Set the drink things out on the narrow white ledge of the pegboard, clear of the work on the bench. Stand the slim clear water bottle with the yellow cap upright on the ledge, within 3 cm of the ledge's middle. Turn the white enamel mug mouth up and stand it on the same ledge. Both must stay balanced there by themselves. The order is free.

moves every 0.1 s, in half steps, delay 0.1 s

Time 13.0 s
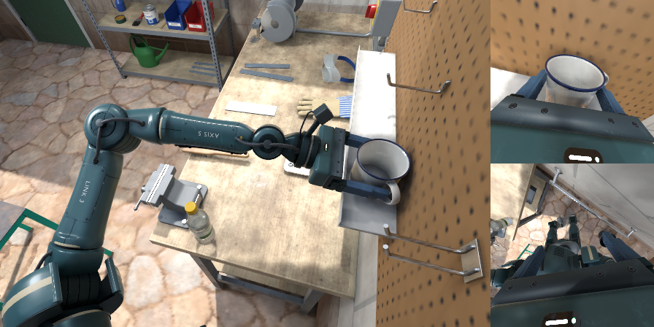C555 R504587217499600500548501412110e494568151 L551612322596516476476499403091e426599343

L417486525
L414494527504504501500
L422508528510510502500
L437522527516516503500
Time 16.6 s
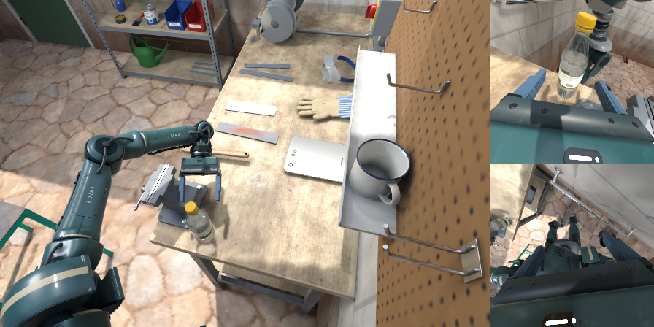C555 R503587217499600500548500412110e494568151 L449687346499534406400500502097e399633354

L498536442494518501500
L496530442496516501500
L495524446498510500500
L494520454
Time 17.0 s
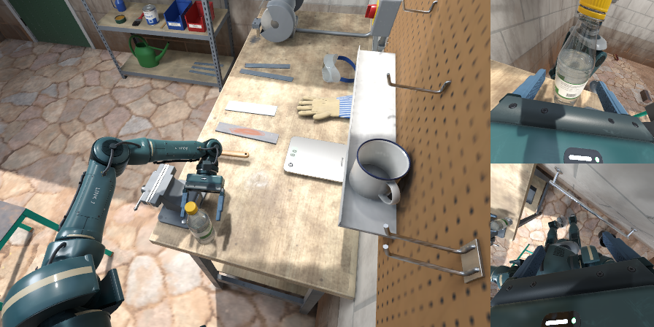C555 R503587217499600500548500412110e494568151 L448694334487531406401500513097e402636354

L494514462
L496510472
hold
hold
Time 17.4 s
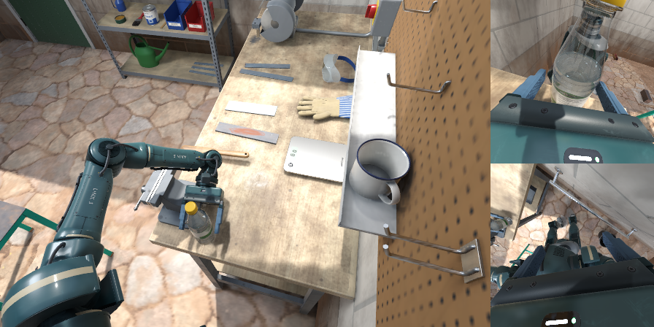C555 R503587217499600500548500412110e494568151 L447696327487531406401500514097e399636354

hold
hold
L500500500500500500460
L500500500500500500460
L500500500500500500460
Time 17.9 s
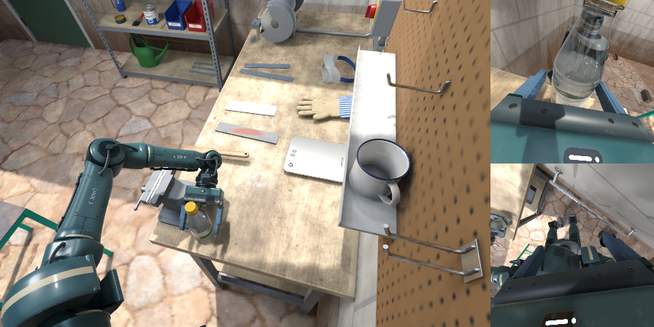C555 R503587217499600500548500412110e494568151 L447696327487531406401500514094e399636354

hold
hold
hold
hold
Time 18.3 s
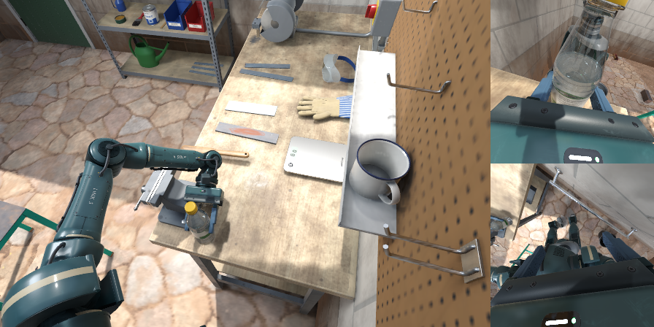C555 R503587217499600500548501412110e494568151 L447696327487531406401500514061e399636354

hold
L500496500
L502474502500498500495
L505444503500496500500
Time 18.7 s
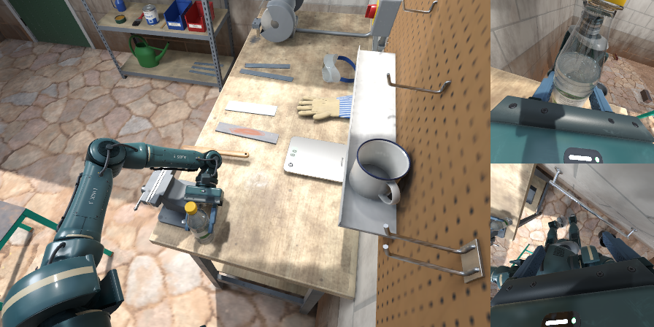C555 R503587217499600500548500412110e494568151 L447696327487531406401500514058e399636354

L512424509500486500500
L520414512500478500500
L529408518498472500500
L536404522498468500500
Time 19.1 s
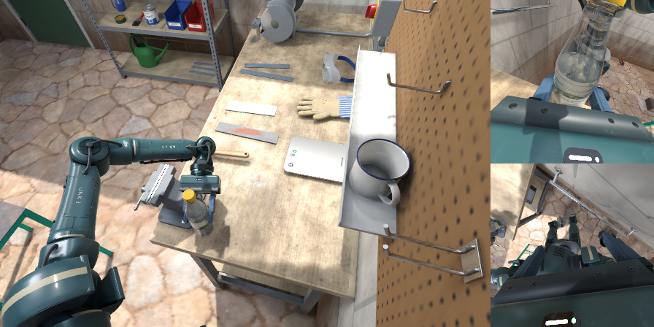C555 R503587217499600500548500412110e494568151 L451680329498531405400500502058e391633353

L544402524500466500500
L549400527500464500500
L555402528500462498500
L557404531498462498500
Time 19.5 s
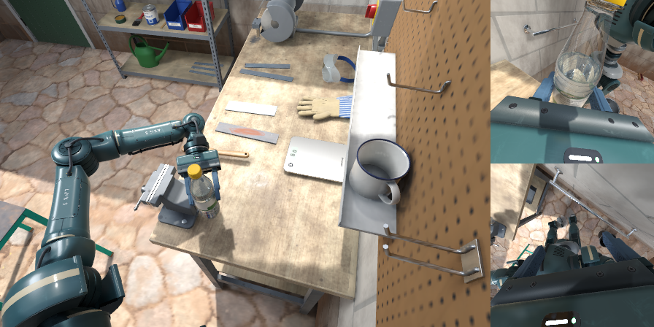C555 R503587217499600500548500412110e494568151 L459663334518531407402500481058e384631351

L561406530498462500500
L565406530498462500500
L569408531500462500500
L571412532500464500500e516476501
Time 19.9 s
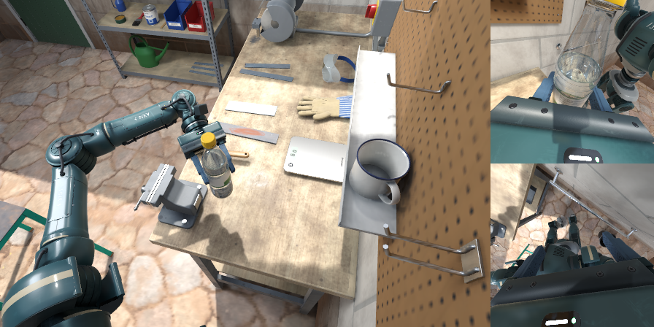C555 R503587217499600500548500412110e494568151 L473641341546530417412500452058e383629351

L573414532500462498500e520468502
L575416531500462498500e526468504
L577420531500462500500
L580420529500462500500
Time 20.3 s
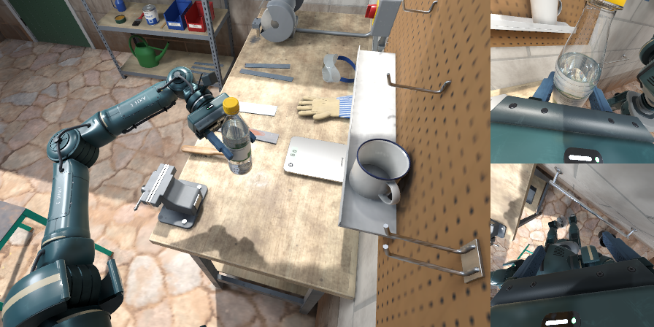C555 R503587217499600500548500412110e494568151 L486625347564530430426500433058e387623351

L583422530500460500500
L585426531500462500500
L586430529500462498500
L588432527500460498500
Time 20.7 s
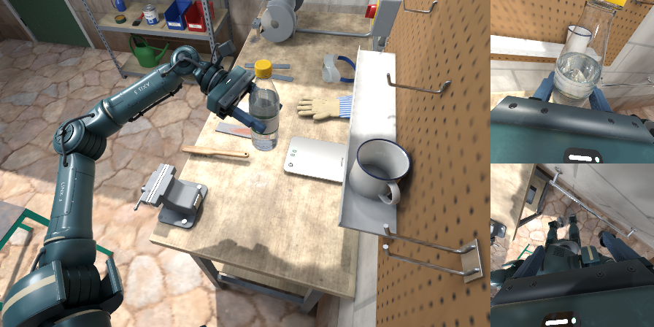C555 R503587217499600500548500412110e494568151 L506608355582530452450499414058e395616351

L589438525500460500500e552448487
L591442526500460500500e558440480
L593448524502460500500e561440474
L591456522502460500500e566442469
